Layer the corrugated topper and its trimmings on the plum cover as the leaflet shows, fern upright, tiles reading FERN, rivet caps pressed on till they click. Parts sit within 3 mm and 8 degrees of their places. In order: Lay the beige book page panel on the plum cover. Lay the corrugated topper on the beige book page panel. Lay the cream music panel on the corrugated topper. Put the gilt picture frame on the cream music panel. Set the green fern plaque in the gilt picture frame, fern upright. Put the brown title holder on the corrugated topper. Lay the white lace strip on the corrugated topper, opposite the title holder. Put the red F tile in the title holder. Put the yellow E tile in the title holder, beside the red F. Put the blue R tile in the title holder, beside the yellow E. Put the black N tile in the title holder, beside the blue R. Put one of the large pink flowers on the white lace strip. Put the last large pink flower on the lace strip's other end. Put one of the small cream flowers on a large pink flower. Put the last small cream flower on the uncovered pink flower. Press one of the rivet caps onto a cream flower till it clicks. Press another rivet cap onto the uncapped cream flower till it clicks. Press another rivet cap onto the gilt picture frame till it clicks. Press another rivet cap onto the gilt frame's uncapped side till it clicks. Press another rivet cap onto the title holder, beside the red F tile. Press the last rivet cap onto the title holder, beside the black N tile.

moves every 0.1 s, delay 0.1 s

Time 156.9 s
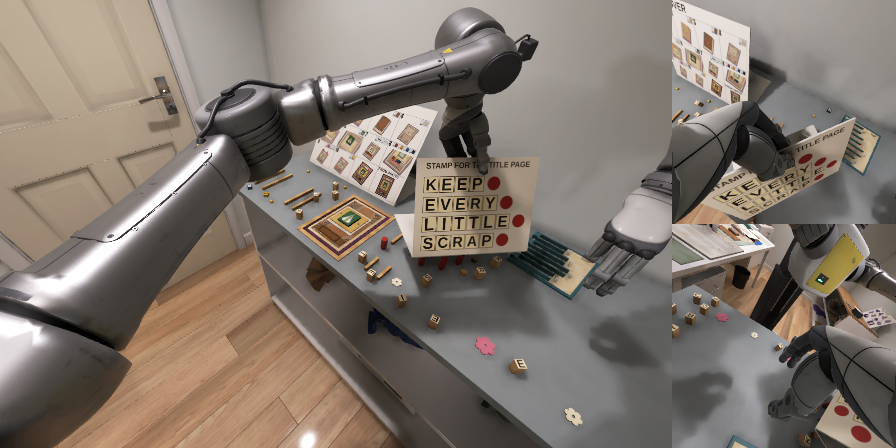C541 R617593326500600500421500439062t512512634i526590636m507590635r489543571e647536261 L570567372542580458505451413000t517459633i524446635m506446633r489448631e466535340 E508541

Lt499468484 B490483510
Lt499468484 B496492505
Lt499468485
Lt499468485
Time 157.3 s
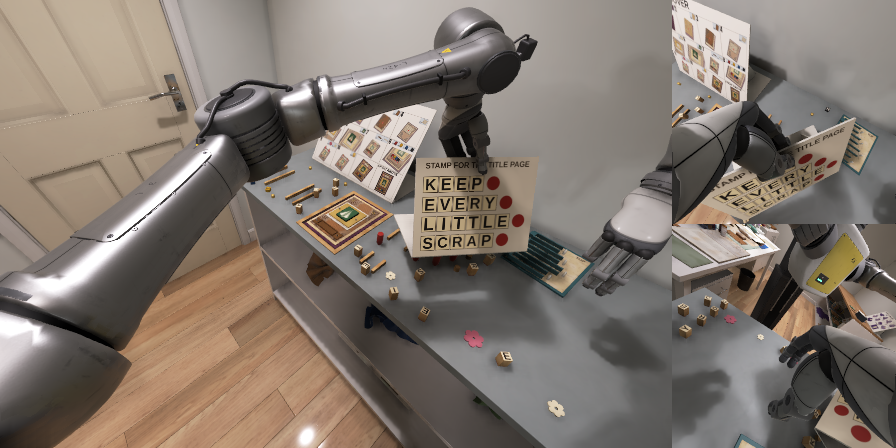C541 R617593326500600500421500439062t512512634i526590636m507590635r489543571e649536260 L570567372543580457505451413000t517459633i524446635m506446633r489448631e467536339 E508541

Lt499468485
Lt498468484
Lt498468484
Lt498468484
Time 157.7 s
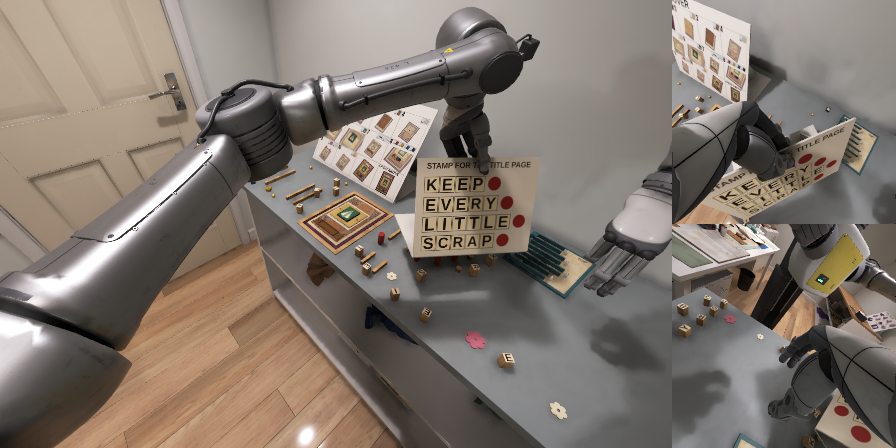C541 R618593325500600500421500439062t512512634i526590636m507590635r489543571e649536260 L571567371542580457505451413000t517459633i524446635m506446633r489448631e468535338 E508541

Lt498468485
Lt498468485i496521489
Lt498468485
Lt498468485
